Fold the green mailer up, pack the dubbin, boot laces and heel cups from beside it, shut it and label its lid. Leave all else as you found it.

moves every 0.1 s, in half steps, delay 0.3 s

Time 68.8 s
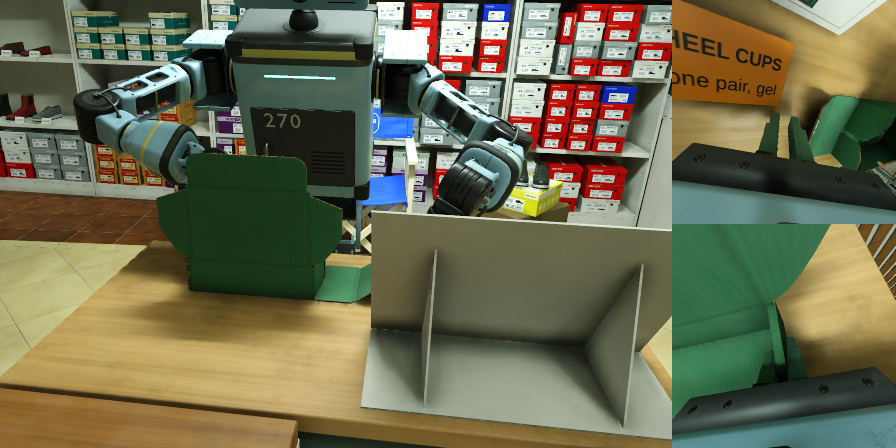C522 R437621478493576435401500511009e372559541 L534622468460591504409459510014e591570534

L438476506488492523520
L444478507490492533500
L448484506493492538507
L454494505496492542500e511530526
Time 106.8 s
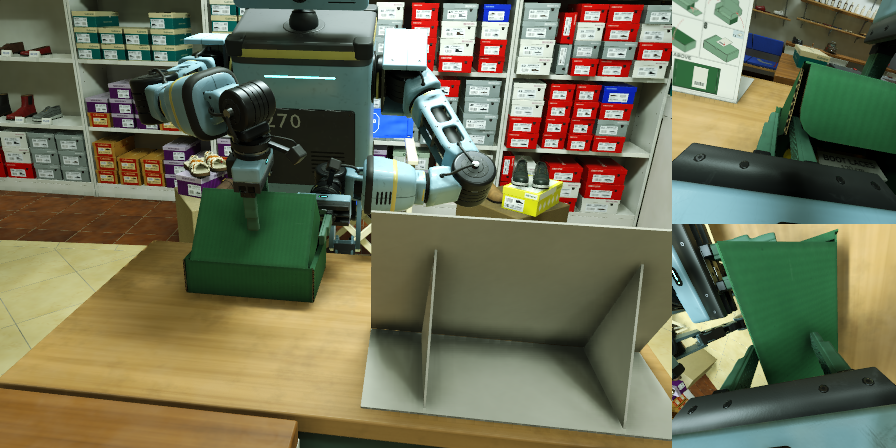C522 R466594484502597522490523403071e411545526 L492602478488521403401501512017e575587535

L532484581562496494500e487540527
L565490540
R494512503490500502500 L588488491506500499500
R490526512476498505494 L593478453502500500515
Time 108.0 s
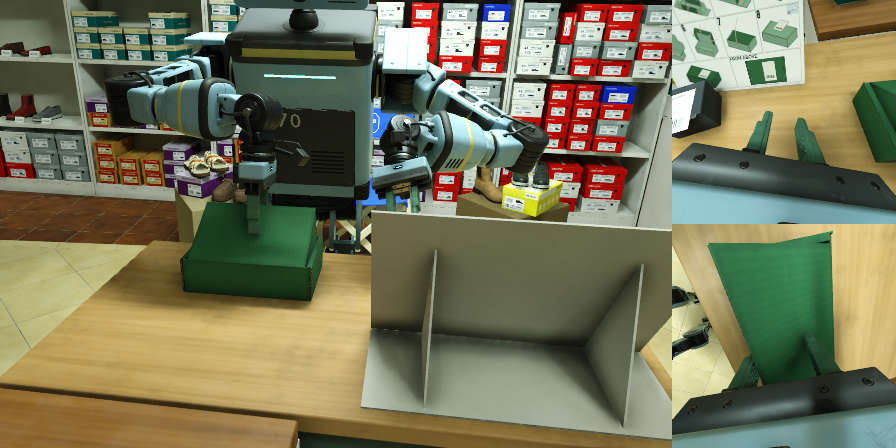C522 R465603488499598482492482402058e396547529 L537595483500557418411537525032e607573553

R502524530538500497500 L619506493496524440500
R502532518 L621506493497524442500
R500524508 L617506495499526441500
R499514506504500499460 L618504497499526441500
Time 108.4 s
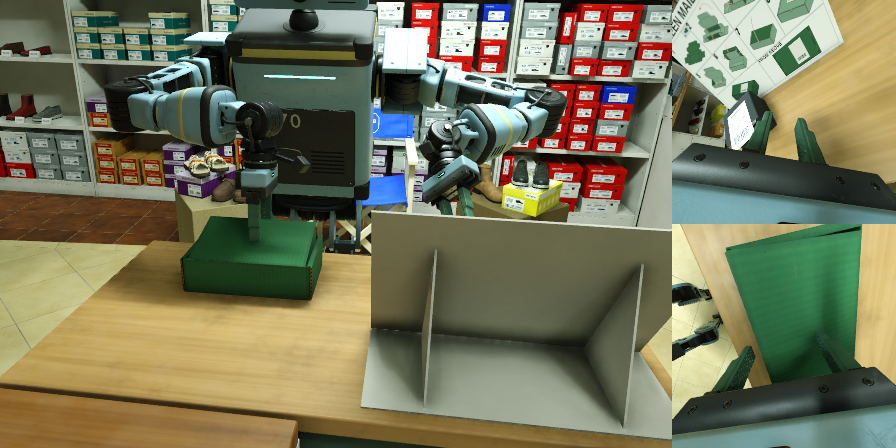C522 R465607494499600495491495401086e395550529 L564597482509554416443572540032e621556569

R485484499504500499460 L587504497498518458500
R463444489504500497460 L538502499498508482500
R433426470500500492460
R406446459499500486460
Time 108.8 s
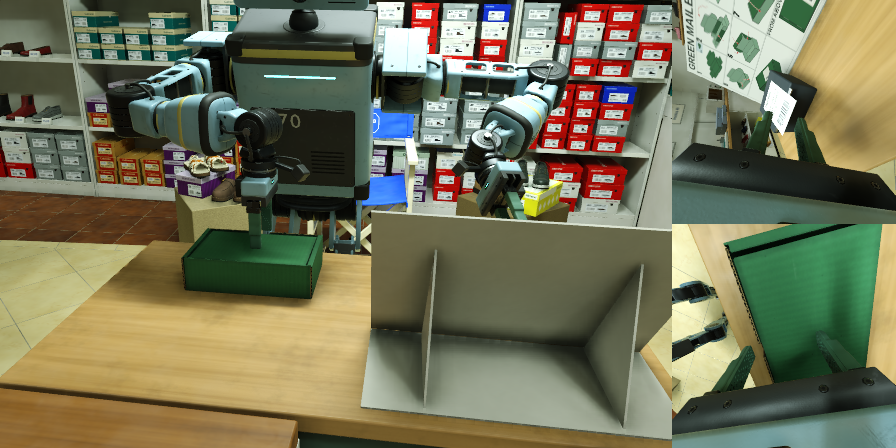C522 R465610495500600499492499400079e396553529 L590598482515548414487588546032e626542584

R391466452501500484469e425486535
R388472449499500486500
R419478463498500490500
R467494486
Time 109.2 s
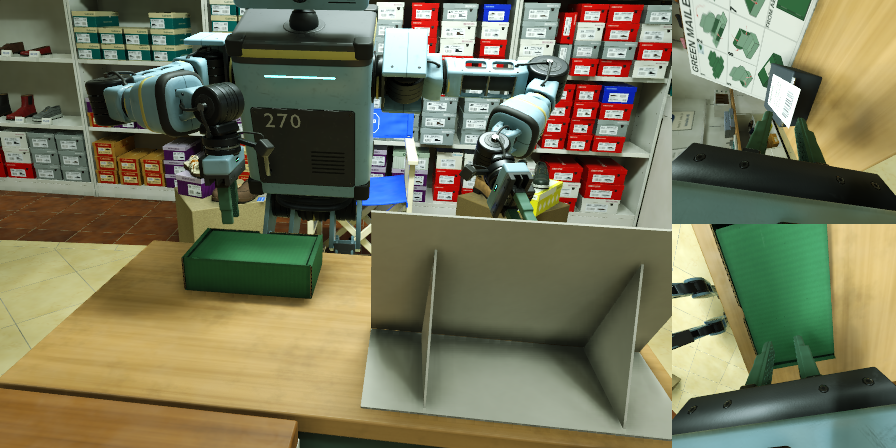C522 R449597488507600499492500400021e385548532 L592598482515547413492588546032e626540586

hold
hold
L501506494498500498497
L503532473489500498500
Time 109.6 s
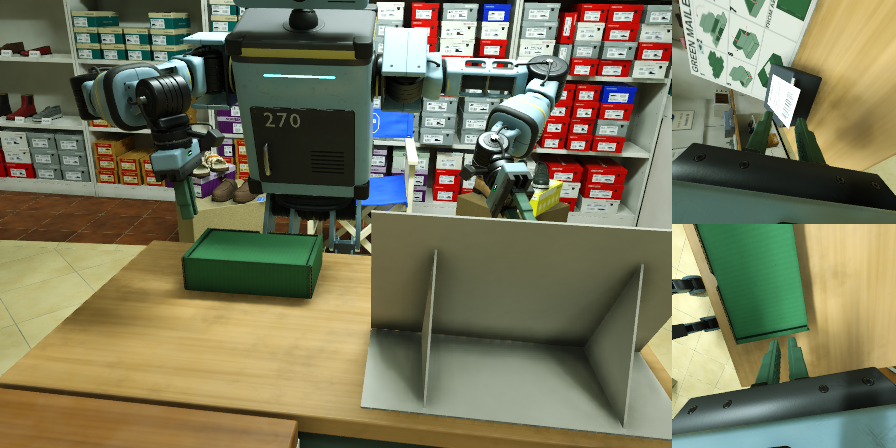C522 R435594481513599499492500400012e375546537 L592598482515547413492588546032e626540586

L505556454481500498500
L504546450485500499500
L506522456494500499471
L503504475
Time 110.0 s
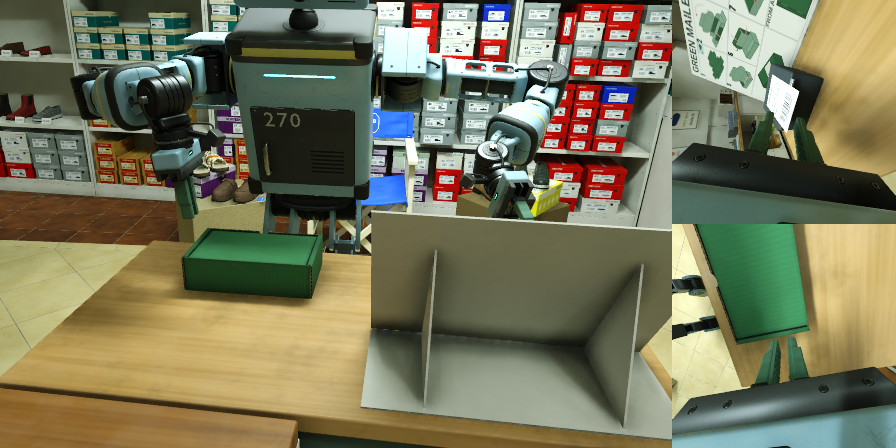C522 R435594481513599499492500400012e375546537 L592602478516542411493591541029e626543583

hold
hold
L499514504
L498496511
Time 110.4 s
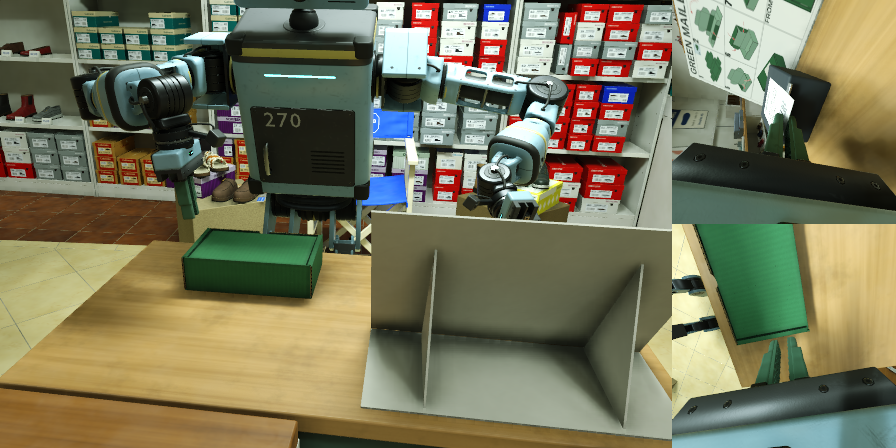C522 R435593481513599499492500400012e375546537 L594605470516536408494593535002e624551577

L493472518504500501500
L474440532489500498500
L450426538475500497500
L415452533481504498500
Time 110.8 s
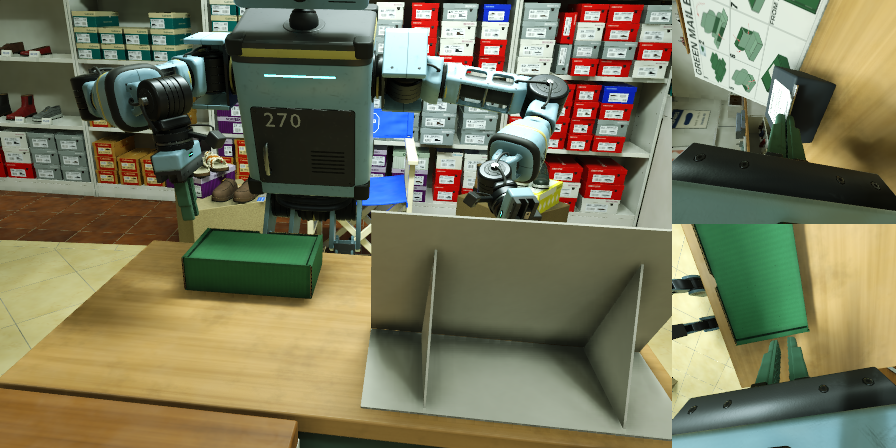C522 R435594481513599499492500400012e375547537 L593604471516536408494593536000e624550578

L388482522492508500500
R500502498 L375496518498508500500
L373500519500508500500e465570436
L372502521500508500500e453574428
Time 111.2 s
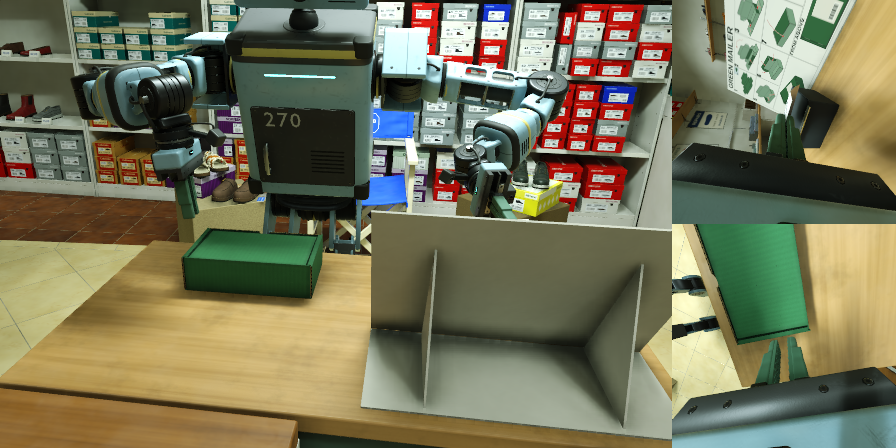C522 R435594481513599499492500400012e375546537 L579592478515525404496597524000e625548579

L373502519500508500500
L375502518500506500500
L373502519500506500500
L373502519500508500500e405572431
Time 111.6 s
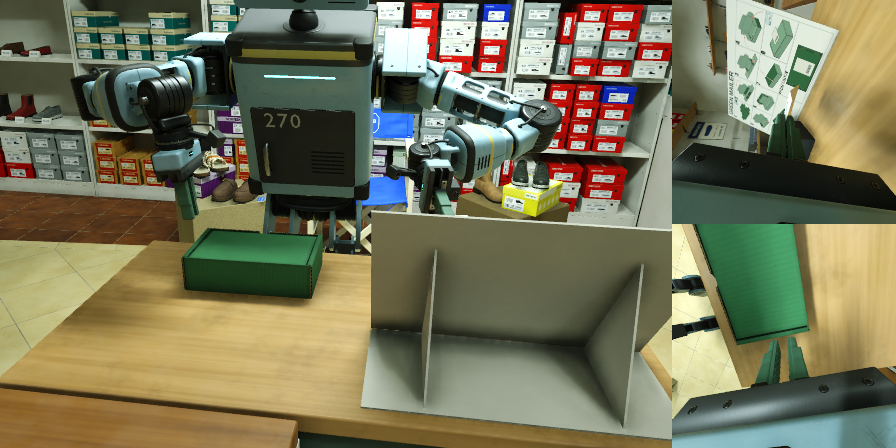C522 R435594481513599499492500400012e375547537 L551592481509524403498597524000e618564566

L375502518500508500500e398560437
L375502518500508500500e389554444
L373504519500508500500e382548452
L373504519500508500500e380542460
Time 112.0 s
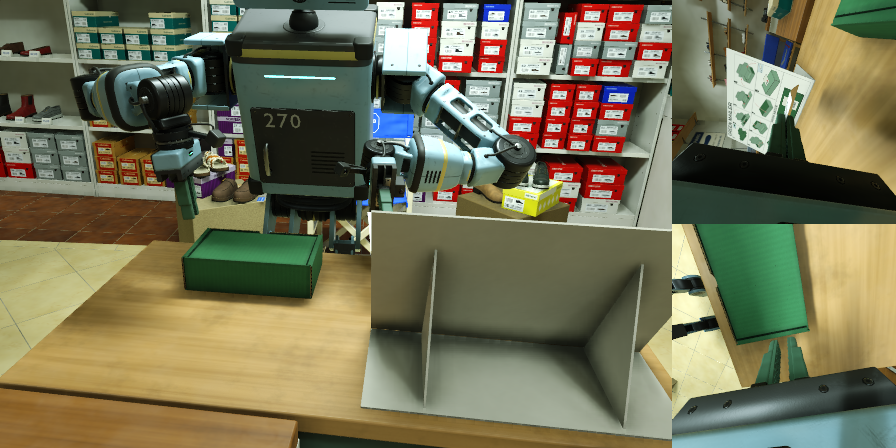C522 R435594481513599499492500400012e375547537 L523592485504524403499597524000e600581550

L373502519500508500500e380532469
L376500520500506500500e379524477
L374502521500508500500e381516485
L374502521500508500500e382510491
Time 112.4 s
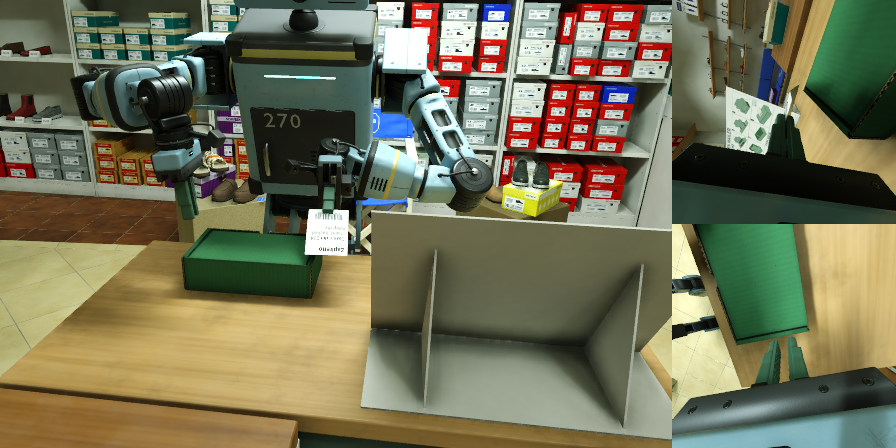C522 R435594481513599499492500400012e375547537 L494593488498524403500597524000e575592538

L383502519500508500500e394504499
L429500512e437500502
L476500505
hold
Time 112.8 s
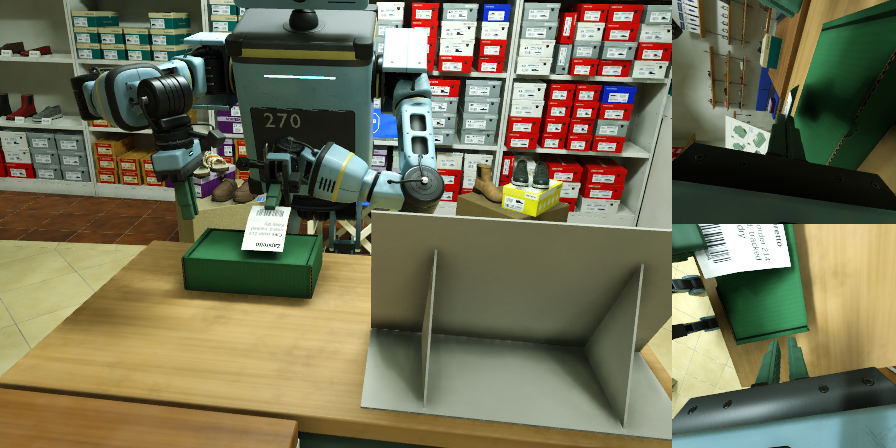C522 R435594481513599499492500400012e375547537 L466593492493524403502597524000e548596534

hold
hold
hold
R552518486 L498522498
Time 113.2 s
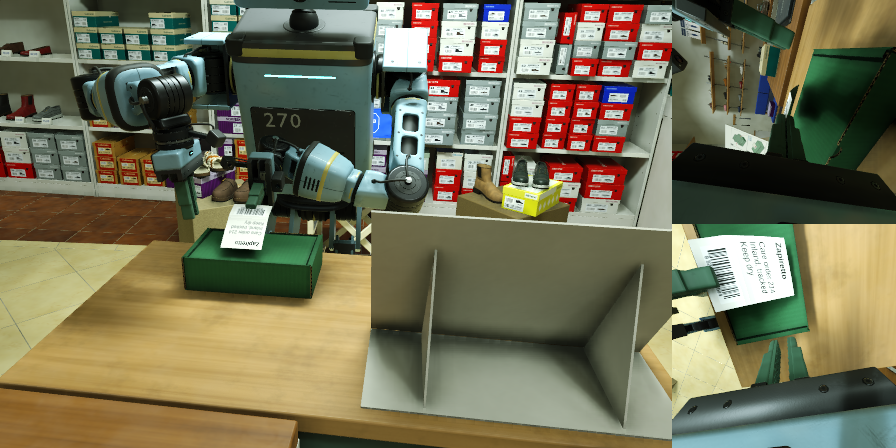C522 R435594481513599499492500400012e375547537 L460593493492524403502597524000e539596534

R602538470 L493542497
R616558467e595522457 L498542500
R597562473500502500500e584522469 L499530506
R555542487 L500526510
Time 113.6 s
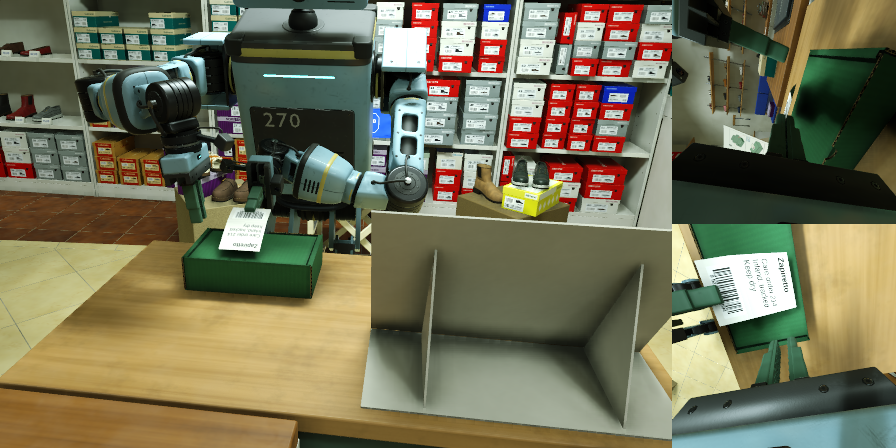C522 R442596479513599499492500400012e379547535 L460597493492524403503597524000e540597534

R518516497 L500524508
R500518498 L499516504
R500530500
R502522500
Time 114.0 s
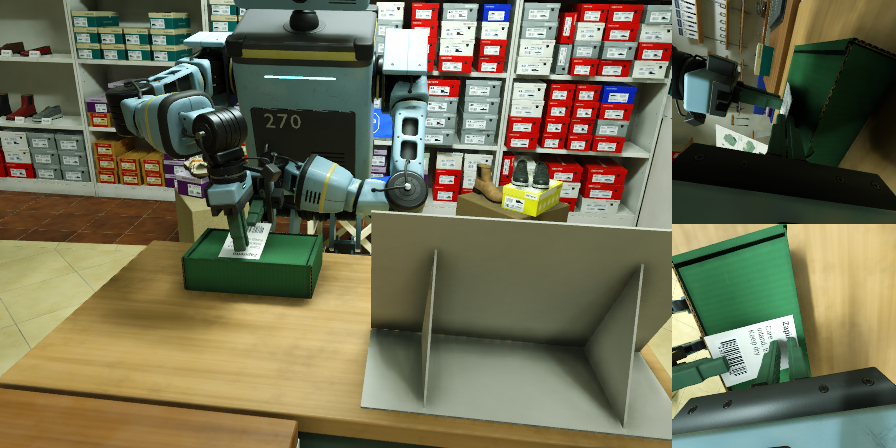C522 R459607475513599499491501400012e396552529 L460603494492524403502597524000e540600537

L500500500500500502510
hold
L500498502
L503494514
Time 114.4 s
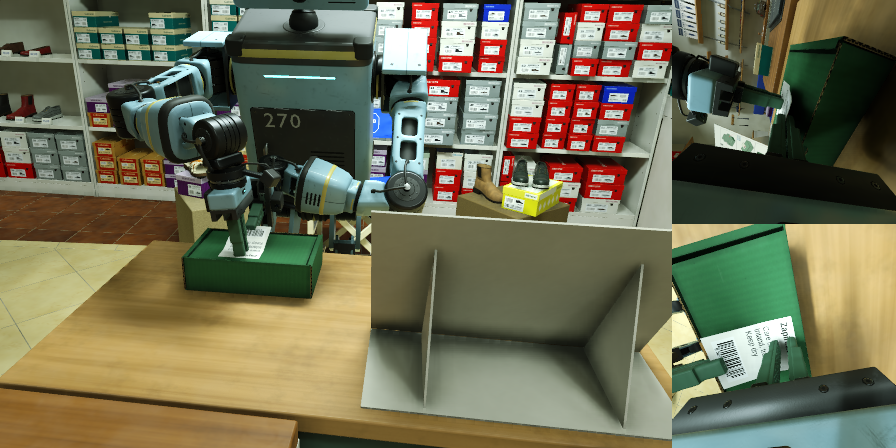C522 R459609475513599499491500400011e397553529 L459605495492524403502597524000e540600538

R502512500 L503490526
R502500502 L504490532e496500503
R502490510 L509488527502500500540
R506490540 L541476510508500498500
